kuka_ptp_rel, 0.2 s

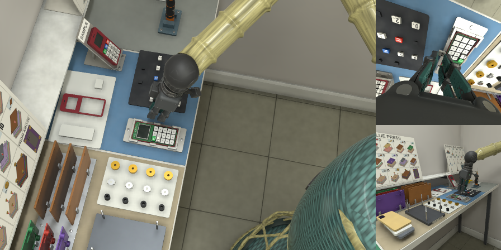R joints 100 25 71 114 82 62 -124, 643 89 862, 16 19 -97, -59 81 6, 13. Torso joints 608. Base. Camera 158 548 2245, 26 -32 -91, -70 -71 5

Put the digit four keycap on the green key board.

PTP_REL {A1 -0.90, A2 -1.35, A3 0.61, A4 2.97, A5 -4.07, A6 -2.48, A7 6.09}
GRIP(7.2)
SET_torso({t1 -1.1})
